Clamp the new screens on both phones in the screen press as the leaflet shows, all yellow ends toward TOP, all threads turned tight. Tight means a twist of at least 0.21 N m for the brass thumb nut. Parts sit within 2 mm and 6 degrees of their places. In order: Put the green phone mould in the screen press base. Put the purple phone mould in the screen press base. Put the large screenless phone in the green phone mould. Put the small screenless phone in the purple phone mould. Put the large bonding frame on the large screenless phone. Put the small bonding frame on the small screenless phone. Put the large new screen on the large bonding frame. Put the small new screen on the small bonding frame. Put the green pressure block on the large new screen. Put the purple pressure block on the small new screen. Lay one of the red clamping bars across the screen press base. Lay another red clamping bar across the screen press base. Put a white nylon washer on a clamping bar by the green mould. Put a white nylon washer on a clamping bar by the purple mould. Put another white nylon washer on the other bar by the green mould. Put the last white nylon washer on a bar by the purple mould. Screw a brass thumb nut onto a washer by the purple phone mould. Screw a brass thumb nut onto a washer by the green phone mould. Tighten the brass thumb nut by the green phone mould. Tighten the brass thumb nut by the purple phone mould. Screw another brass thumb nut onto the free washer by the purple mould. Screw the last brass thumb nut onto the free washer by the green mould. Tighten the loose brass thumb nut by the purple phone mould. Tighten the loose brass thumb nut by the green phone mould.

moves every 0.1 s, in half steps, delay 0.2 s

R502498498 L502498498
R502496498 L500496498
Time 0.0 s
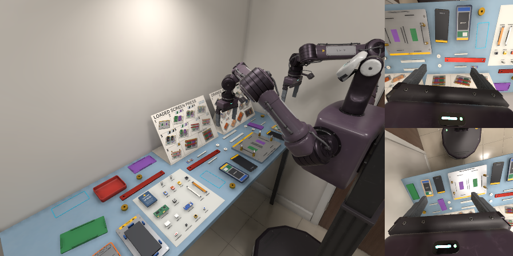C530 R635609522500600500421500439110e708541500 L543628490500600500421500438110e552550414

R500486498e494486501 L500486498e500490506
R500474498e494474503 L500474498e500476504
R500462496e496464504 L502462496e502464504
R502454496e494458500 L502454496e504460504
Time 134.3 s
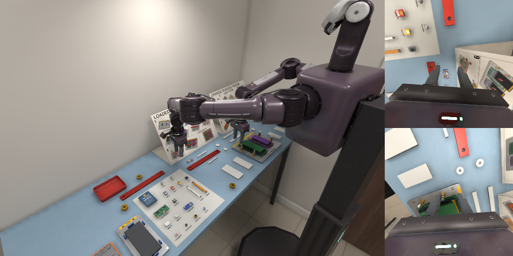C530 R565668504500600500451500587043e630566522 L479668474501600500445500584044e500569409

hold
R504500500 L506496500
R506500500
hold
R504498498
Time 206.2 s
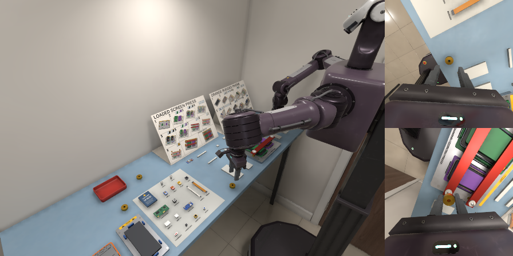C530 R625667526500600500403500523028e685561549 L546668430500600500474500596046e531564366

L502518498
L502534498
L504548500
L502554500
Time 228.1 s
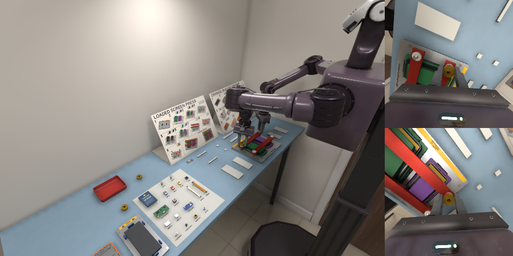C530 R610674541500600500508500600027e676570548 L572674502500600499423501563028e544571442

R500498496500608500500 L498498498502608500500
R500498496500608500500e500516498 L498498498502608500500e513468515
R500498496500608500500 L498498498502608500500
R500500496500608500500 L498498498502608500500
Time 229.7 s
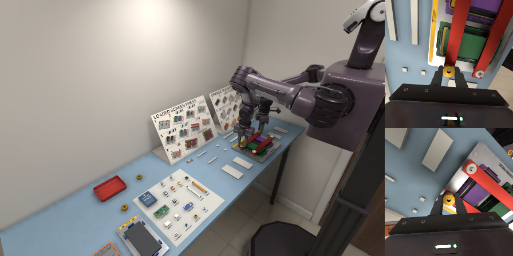C530 R611674541501600500473500404027e679581547 L572675502499600500563500423027e550557448

R498500498500590500500 L502498498500590498500
R498500498500568500511 L502498498500570498511
R498498498500538500500 L502498498500538500500
R498498498500514500500 L502498498500512500500
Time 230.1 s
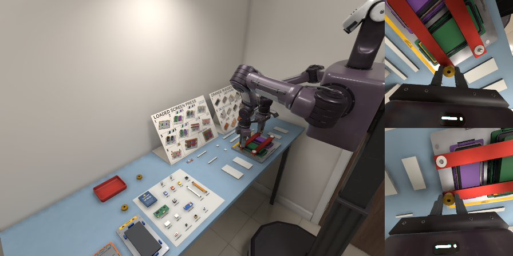C530 R611674541501600500415500447027e680582547 L572675502500600500495500400027e552554449

hold
hold
hold
R500498496500494500500 L500498496500494500500
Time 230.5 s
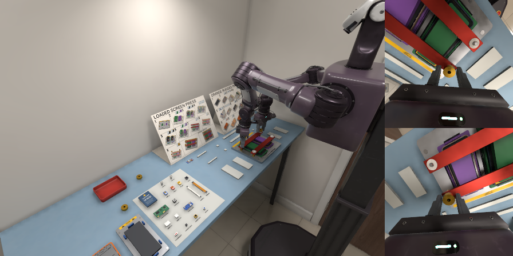C530 R610674541501600500410500457038e680582546 L572675502500600500484500401038e552554450

R500498496500472500500 L500498496500472500500
R500498498500444500500 L500500496500444500500
R500498498500418502500 L498500496500418500500
R500498498500400502500e492484503 L500500498500402500500
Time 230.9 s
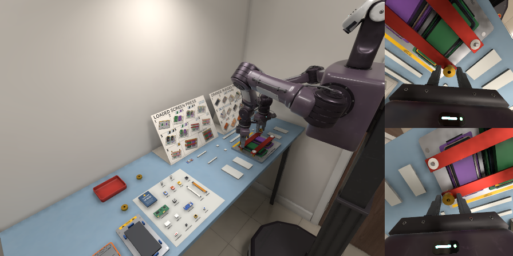C530 R610674541501600500417500444038e679582547 L572674502500600500500500400038e551556449

R502498498502394500500 L500500496500394500500
R500498496502392500500 L500498496500392500500
R500500496500392500500e488484503 L500498498500392500500
R500498498500392500500 L500498498500392500500
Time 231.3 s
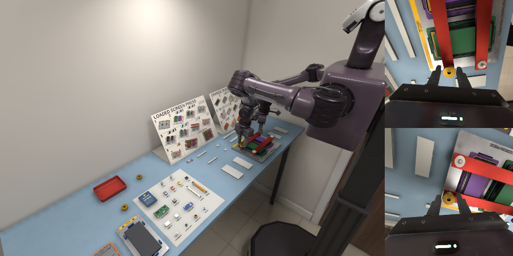C530 R611674541500600500479500402038e679578547 L572675502500600500569499428038e547563445

R500498498500392500500 L500500496500392502500
R500498496500392500500 L500500496500394502500
R500498498502392500500e488478503 L500498498502394500500
R502498498502392500500 L500498498502392500500
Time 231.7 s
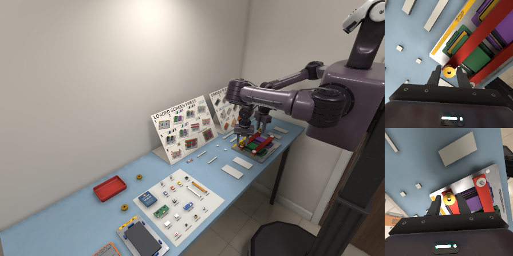C530 R610674541500600500559500419038e677575548 L572675502500600499600500502038e544571442

R500496498500394500500 L500500496500392500500
R500498496500394500500 L500500496500392500500
R500498496500392500500 L500498496500392500500e502522496
R500498496500392500500 L500498498500392500500
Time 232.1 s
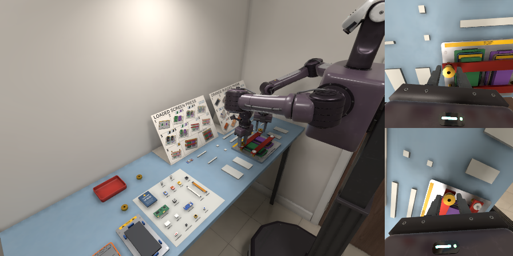C530 R610674541500600500599500488038e676571548 L572675502500600500566500575038e543578439

R500498498500392500500e484478501 L500498498500392500500e504508502
R500498498500392500500 L500500496500392500500e503496506
R500498498500392502500 L500498498500392500500e504500504
R500498496500392500500 L502498498500394500500e504504502
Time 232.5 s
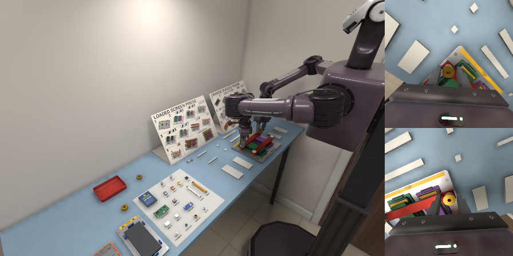C530 R610674541500600500575500566038e673566548 L572675502500600500488500599038e543580439

R500498498502392500500 L502498496500392500500e502500502
R500498498500392500500e494498500 L500498496500392500500e502496504
R500498496500392500500 L500498496500392500500e502506500
R502498496500392500500e498506500 L500498498500392500500e502502500
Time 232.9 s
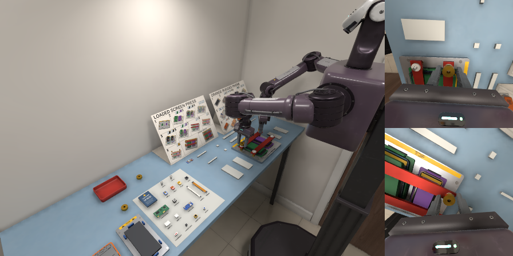C530 R610674541500600500502500600038e671563548 L572675502500600500419500558038e543580439

R500498498500392500500 L500500496500392500500e502498502
R502500498500396500500e494504500 L500500498500396500500e502498502
R498498498500410500500 L500498498500410500500
R500498496500432500480 L500498498500432500480
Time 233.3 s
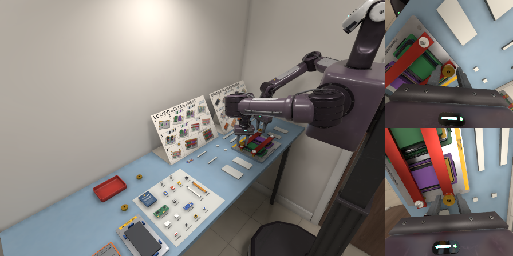C530 R610674541500600500427500569038e671563548 L572675502500600500402500480038e544580439

R500496496500462500500 L500500496500462500500
hold
R500498498
L500498496
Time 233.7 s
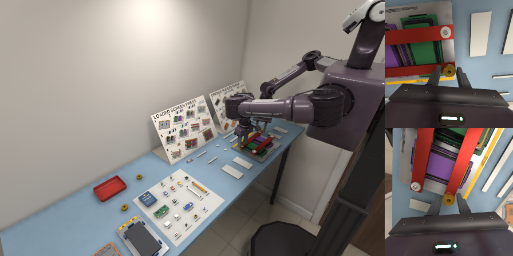C530 R611674541500600500405500533029e671561548 L572675502500600500419500441035e544583438

hold
hold
hold
R500498498500528500500 L500498496500528500500e500486504
R500498498500558500500 L500498496500558500500
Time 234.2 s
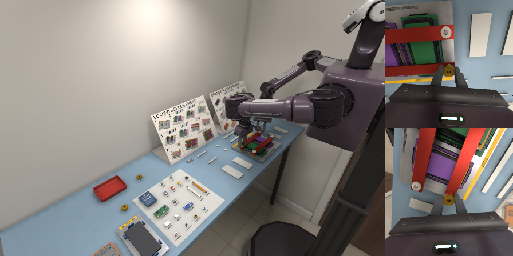C530 R611674541500600500406501533027e671561548 L572675502500600499419500441027e544583438

R500498498500582500500 L500498496500582500500
R500498498500600500500 L500498496500600498500
R500498498500606500500 L500498496500606498500e501468510
R500498498500608500500 L500498496500608500500
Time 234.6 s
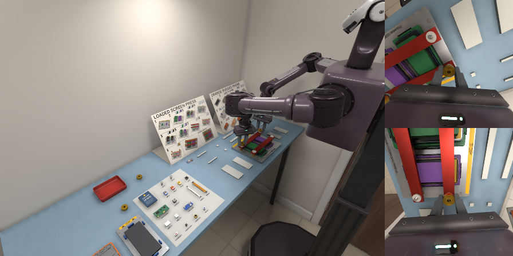C530 R610674541500600499440500580027e673565548 L572675502500600500400500497027e544578440

R500500498500608500500 L500498496500608500500
R500500498500608500500 L498498496500608500500
R500500496500608500500 L498498496500608500500e509466515
R500500496500608500500 L498498498500608500500
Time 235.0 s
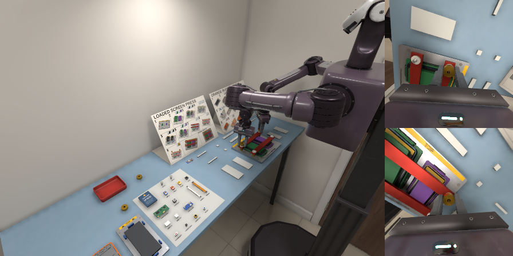C530 R610674541500600500519500598027e676570548 L572675502500600500430500572027e544571442

R500500496500608500500e500516498 L498498498500608500500
R500500496500608500500 L498498498500608500500
R500500496500608500500 L498498498500608500500e517468517
R500500496500608500500 L498498498500608500500
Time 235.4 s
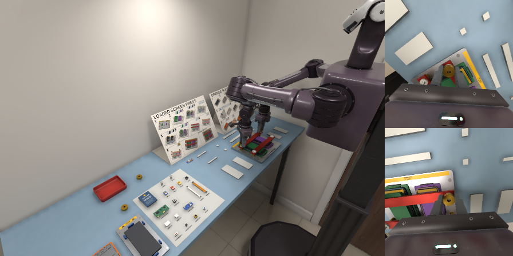C530 R611674541499600500586500552027e677574548 L572675502500600500506500600027e546564445

R500500496500608500500 L498498500500608500500e522466520
R498500496500608500500 L498498500502608500500e513480511
R498500496500606500500 L498498500502608500500e502500502
R498500496500608500500 L498498500502608500500e502504502
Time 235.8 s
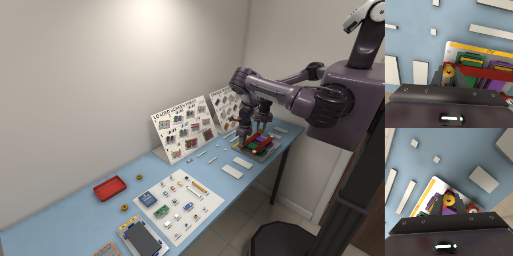C530 R611674541500600501596500471027e679578547 L572675502500600499578500562027e550557448

R498500496500608500500 L498498500502608500500e502500502
R498500496500608500500 L500498500502608500500e506500504
R498500496500608500500e494504500 L500498500502608500500e502504502
R498500496500608500500e492494501 L500498500500608498500e500506502
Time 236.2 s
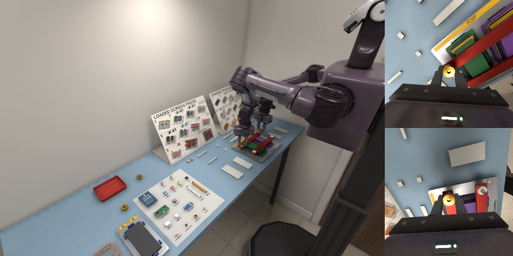C530 R611674541500600501553500415027e679580547 L572675501500600499600500495027e550557448

R496500496500608500500 L500498500500608498500e502502502
R496500498500608500500e494498500 L502498500500608498500e506500502
R496500498500608502500 L502498500500608498500e502502502
R498500498500604502500 L502498500500604498500e496508498
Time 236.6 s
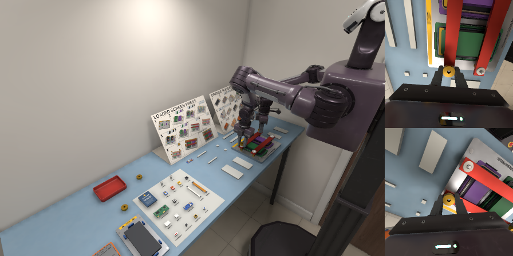C530 R611675541501600500462500407027e679581547 L572675502500600500555500416027e550557448

R498500498500590502500 L502498498500590498500
R498500498500570500511e496508498 L502498498500568498511
R498500498500538500500 L502498498500538500500
R498500498500512502500
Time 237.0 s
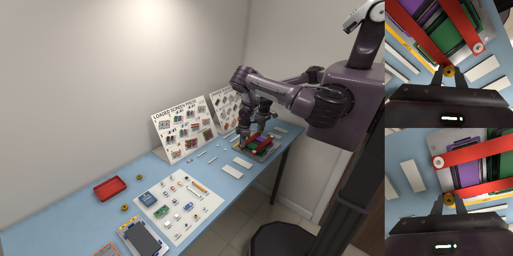C530 R611675541501600500412501452027e680583546 L572675502500600500490500400027e551556449

hold
hold
R500498498 L500498496500500500500
R500496498500494500500 L500498496500496500500
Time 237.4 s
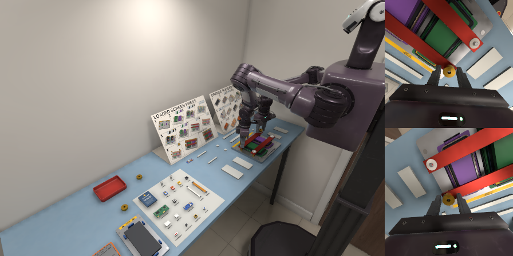C530 R610675541500600499410500457038e680583546 L572675502500600500485500401038e551555449

R500496496502472500500 L498500496500472500500
R500498496502444500500 L498500496500444500500
R500498498500418500500 L500498498500418500500
R498498498500400500500e488480505 L502498498500398500500
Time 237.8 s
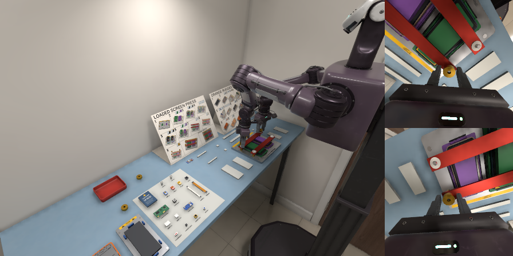C530 R611675541500600500422500438038e680582547 L572675502500600500507500400038e550557448

R500500496500392500500 L500500498500392500500
R500498496500390500500 L498500496502392500500
R500498496500390500500 L500498496500392500500
R500498498502392500500 L500498496500392500500
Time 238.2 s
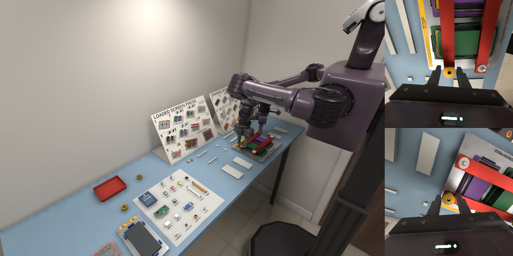C530 R611675541500600500491500400038e679578547 L572675502500600500577500436038e546565445

R502498498502392500500e488480503 L500500498500390502500
R500498498500390500500 L500500498500390500500
R500498498500390500500 L502498496500392500500
R500498498500392500500 L500498496500392500500
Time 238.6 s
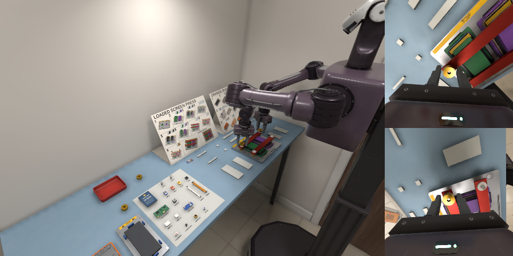C530 R610675541500600500568500427038e677575548 L572675502500600500599500514038e544573442

R500496496500392500500 L500500498500390500500
R502498496500390500500e486482501 L500500498500390500500
R500498498500390500500 L500498496500392500500
R498498498502392500500 L500498496500392500500e502506500
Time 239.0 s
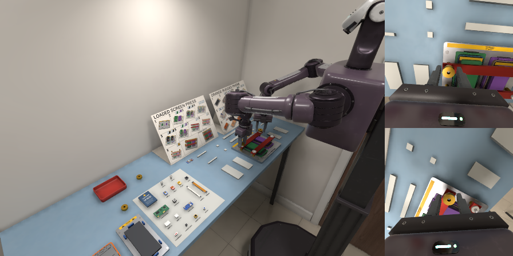C530 R611675541500600500600500502038e676571548 L572675502501600500555500584038e543580439

R500498496502392500500 L500500496500392502500e503494506
R500498496500390500500 L500498498500392502500e503496506
R500498498498392500500e484478499 L502498498500390500500e502500502
R500498498500392500500 L500498498500390500500e502504500
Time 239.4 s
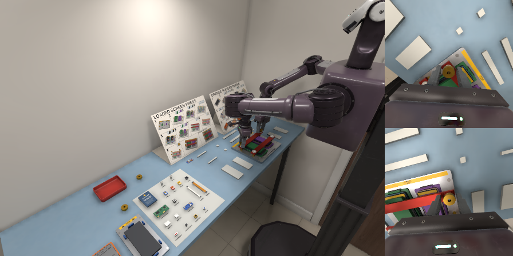C530 R610675541500600500565500576038e673567548 L572675502500600500475500597038e544580439

R500498498500390502500 L500498496500392500500e502500502
R500498496500394500500e492494499 L500500496500394500500e502502500
R500498496500410500500 L500498498500410500500e502502500
R502498498500432500480 L500498496500432500480e502496504
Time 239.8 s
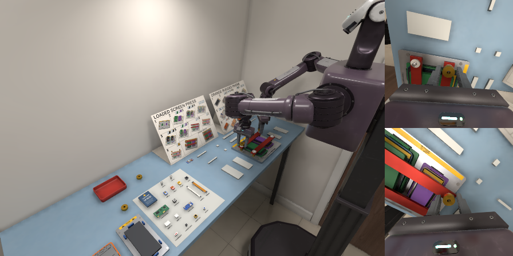C530 R610675541500600500488500599038e671563548 L572675502500600500411500546038e544581439

R500498498500462500500 L500498498500462500500
R500498496500488500500
L500500496500498500500
hold
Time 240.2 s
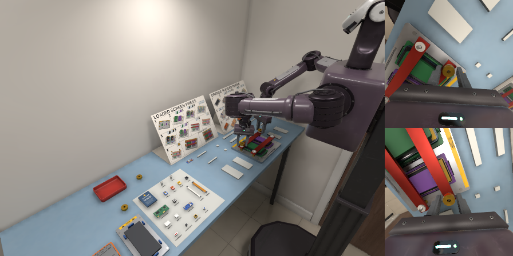C530 R610675541500600500456500590028e671562548 L572675502500600500401500515038e544580439

hold
hold
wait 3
R500498498500526500500 L498498496500528500500
R500498498500556500500 L500498496500556500500
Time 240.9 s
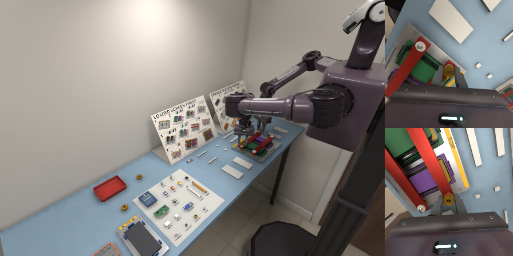C530 R610675541500600500456500590027e671562548 L572675502500600500401500515027e544580439

R500498498500580500500 L498498496500580500500e501476508
R500498498500596500500 L498498496500598500500
R500498498500602500500 L498498496500604500500
R500498496500604500500 L498498498500604500500e507468515
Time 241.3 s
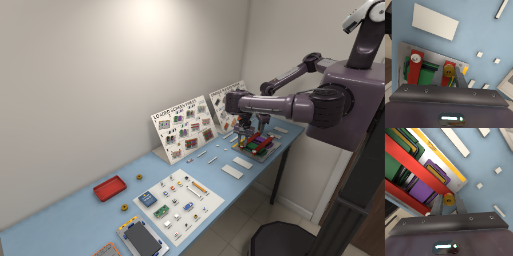C530 R610675541500600500513500599027e673565548 L572675502500600500426500567027e544576440

R500498496500604500500 L498498498500604500500
R500498496500604500500 L498498498500604500500
R500498496500604500500 L498498498500604500500
R500498496500604500500e500514498 L498498498500604500500e513466517
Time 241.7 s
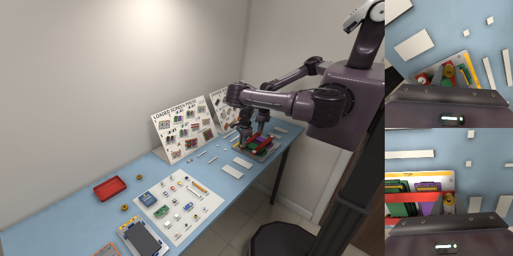C530 R610675541500600500580500560027e676570548 L572675502500600500496500600027e545570443

R500498496500604500500 L498498498500604500500
R498498496500604500500 L498498500500606500500
R498498496500604500500 L498498500500606500500
R498498496500604500500 L498498500502604500500e521464518
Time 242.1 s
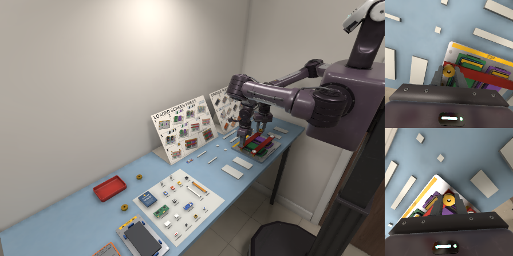C530 R611675541500600500599500484027e677574548 L572675502500600499569500572027e547562446

R498498496500604500500e498514498 L498498500502604500500e515478513
R498498496500604500500 L500498500502606500500e507498507
R498498496500604500500 L500498500500606500500e504504504
R498498496500600500500 L500498500500602500500e502500502
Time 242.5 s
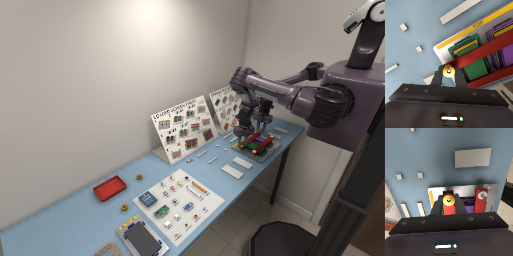C530 R611675541500600501565500424027e678577548 L572675501500600499599500511027e549558448

R498498496500586500500 L500498500500586498500
R496498496500566500500 L500498500500566498500e502502502
R496498498500538500500 L502498500502538498500
hold
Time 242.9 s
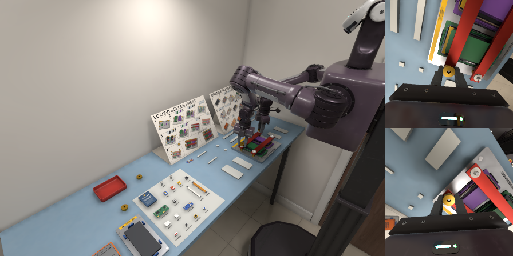C530 R611675541501600500496500400027e679580547 L572675501500600499580500440027e550557448

R498498498500506502500 L502498500500504500500
hold
hold
L502498500502520500500
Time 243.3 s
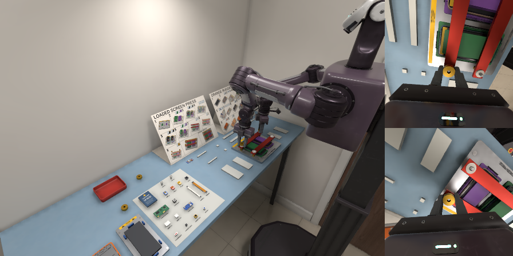C530 R611675541501600500490500400027e679580547 L572675501500600499577500436027e550557448

L502498500502536500500e500502500
L502498500500542500500e496512498
L502498500500540498500
L500498498500526498500
